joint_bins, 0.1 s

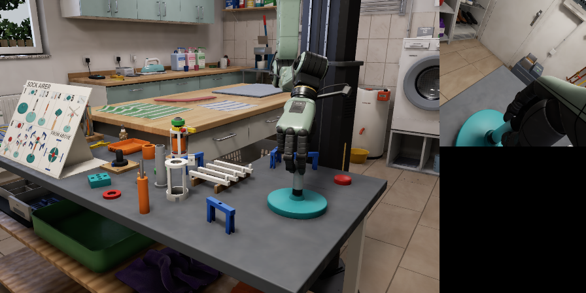R joints -62 -3 107 -18 -72 31, 341 395 110, 0 1 -100, 85 53 0, 15, tips 19 37 148, 31 71 150, 7 72 150, -14 52 67. Torso joints 787. Base. Camera 906 1022 402, -46 -84 -28, -88 48 0

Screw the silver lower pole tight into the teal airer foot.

121 132 124 114 116 156 0 128 128 128 128 128 128 128 128 128 128 128 128 128 128 128 128
